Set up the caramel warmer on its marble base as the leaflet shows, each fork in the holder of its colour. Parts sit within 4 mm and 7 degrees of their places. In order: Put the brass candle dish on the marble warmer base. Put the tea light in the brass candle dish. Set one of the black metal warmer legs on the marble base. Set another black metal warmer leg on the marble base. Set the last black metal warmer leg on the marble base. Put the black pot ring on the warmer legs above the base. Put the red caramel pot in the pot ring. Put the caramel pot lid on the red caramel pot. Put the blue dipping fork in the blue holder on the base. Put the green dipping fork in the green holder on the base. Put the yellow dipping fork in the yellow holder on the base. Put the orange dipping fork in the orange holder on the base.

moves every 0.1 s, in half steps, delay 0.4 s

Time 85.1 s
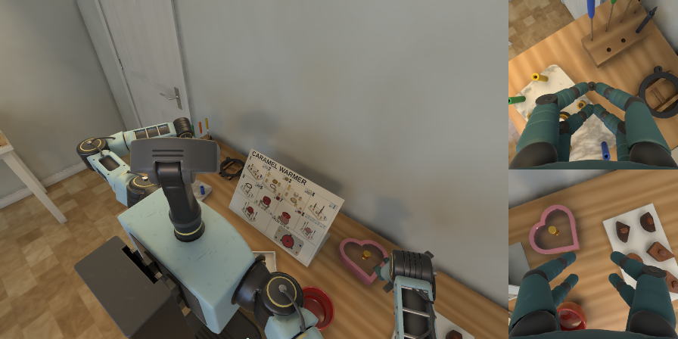C544 R604672314537590521550500413046t519469631i519531631m481532631r481469631e553633233 L426682463487590542596500529006t518509630i519487631m481495631r481506631e366635403

hold
L500500498498500500500
L500500498
hold
L498504500
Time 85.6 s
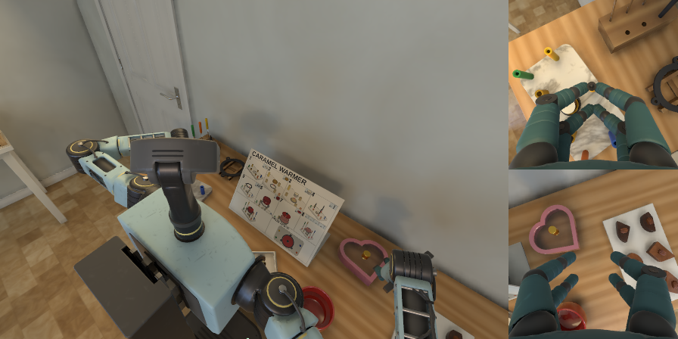C544 R604672314537590521550500413046t519469631i519531631m481532631r481469631e553633233 L423687452483590541593501537006t518509630i519487630m481495631r481506631e363634398

L498506500
L498510500
L498512498
L500514498
L500514498
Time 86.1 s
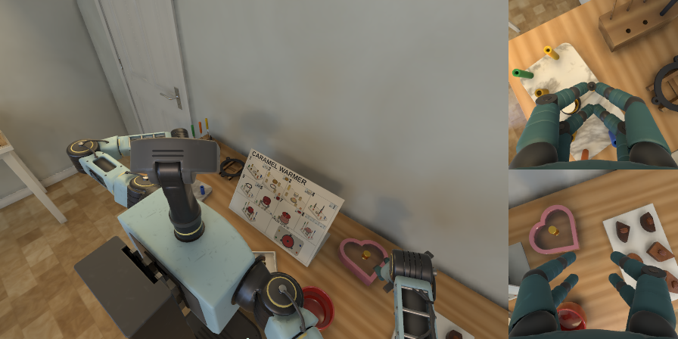C544 R604672314537590521550500413046t519469631i519531631m481532631r481469631e553633233 L423687452483590540593501537006t518509630i519487630m481495631r481506631e363634398

L500514498
L498514498
L498514498
L498514498
L498514498
